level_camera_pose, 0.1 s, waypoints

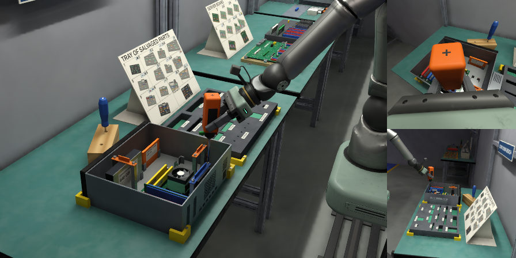R 62 569 1062, -79 60 -10, -13 0 99, 42. Base. Camera 800, 2 49 87, 100 -3 0
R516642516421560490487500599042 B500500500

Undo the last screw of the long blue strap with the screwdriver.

R515644515421561490487500599032
